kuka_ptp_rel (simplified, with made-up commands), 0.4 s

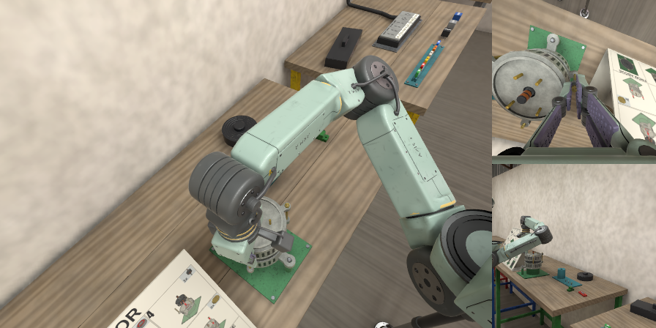R joints 22 115 -64 117 -56 99 -108, 481 257 181, 0 0 -100, -52 85 -1, 6. Torso joints 617. Base. Camera 311 326 700, 53 -31 -79, -61 -79 -10

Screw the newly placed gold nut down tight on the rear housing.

PTP_REL {A1 0.21, A2 -0.01, A3 0.17, A4 0.40, A5 -0.01, A6 -0.29, A7 47.20}
GRIP(0.0)
